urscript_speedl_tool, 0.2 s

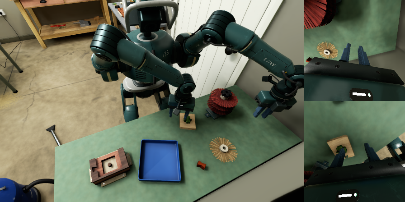R 127 577 407, 0 100 0, -98 0 19, 60. L 470 511 365, 0 100 0, 99 0 -14, 24. Base. Camera 638, 0 75 66, 100 0 0

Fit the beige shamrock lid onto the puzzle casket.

speedl(in_tool([0.000, 0.000, 0.000, 0.00, 0.00, 0.00]), a=5) # right
rq_move(115) # right
speedl(in_tool([0.000, 0.000, 0.000, 0.00, 0.00, 0.00]), a=5) # left
rq_move(199) # left
set_base([0.017, 0.030, 0.35])
